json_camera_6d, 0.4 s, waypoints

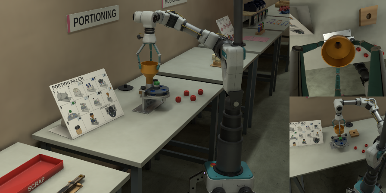R 28 -182 2386, 0 94 34, 92 -13 36, 107, tips 0 -58 199, 53 31 200, -52 30 199. Base. Camera 900, 0 -94 -34
{"arm": {"position": [0.028, -0.182, 2.386], "rotation": [-0.381, -0.318, 0.868, 0.925, -0.132, 0.357], "gripper": 0.107, "thumb": [0.000, -0.058, 0.199], "index": [0.053, 0.031, 0.200], "middle": [-0.052, 0.030, 0.199]}, "base": [0.000, 0.000, 0.000]}

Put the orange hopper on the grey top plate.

{"arm": {"position": [0.029, -0.182, 2.386], "rotation": [-0.381, -0.319, 0.868, 0.925, -0.132, 0.358], "gripper": 0.117, "thumb": [0.000, -0.065, 0.199], "index": [0.056, 0.033, 0.200], "middle": [-0.056, 0.032, 0.200]}, "base": [0.000, 0.000, 0.000]}
